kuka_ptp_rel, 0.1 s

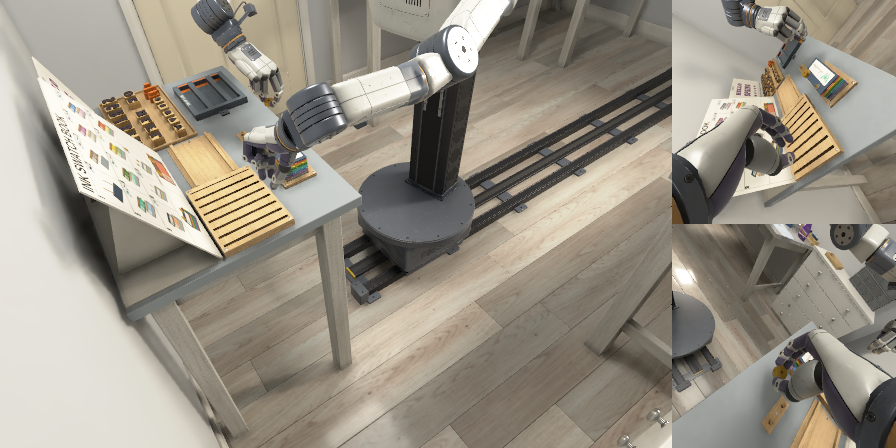R joints 89 44 -93 95 120 -64 -60, 510 -114 895, 0 0 -100, -20 98 0, 17, tips 15 31 124, 24 62 125, 7 64 126, -10 42 56, -22 42 51. L joints 79 15 -36 28 85 -91 -101, 731 168 939, 28 -17 -95, 23 97 -10, 13, tips 15 -33 125, 24 -60 125, 7 -61 126, -10 -40 66, -21 -39 60. Torso joints 620. Base. Camera 1077 716 1467, -46 -51 -72, -69 72 -6

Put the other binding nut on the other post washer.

R: PTP_REL {A1 -0.24, A2 -4.63, A3 0.72, A4 -4.99, A5 0.33, A6 -2.37, A7 -2.64}
R: GRIP(2.2)
L: PTP_REL {A1 -0.10, A2 0.07, A3 0.00, A4 0.34, A5 0.00, A6 0.00, A7 0.20}
L: GRIP(13.6)
